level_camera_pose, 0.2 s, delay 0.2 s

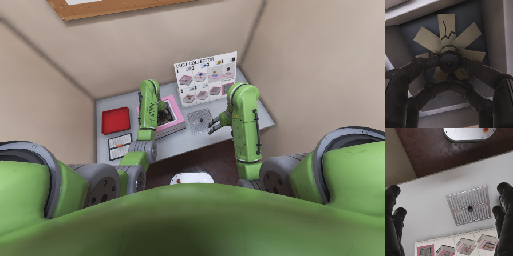R 160 584 262, 0 100 0, -100 0 -5, 126, tips 18 -74 147, 18 74 147, -18 74 147, -18 -74 147. L -206 741 434, 0 100 0, -100 0 -9, 21, tips 18 19 146, 18 -18 146, -18 -5 141, -18 6 142. Base. Camera 1616, 0 91 41, 100 0 0
R540646315500600500400500495126t500500500i500500500m500500500r500500500 L449685358500600500400500491021t500500500i500500500m500500500r500500500 B500500500

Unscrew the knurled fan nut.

L445685356500600500444500417007t500482493i500525489m500511495r500489495
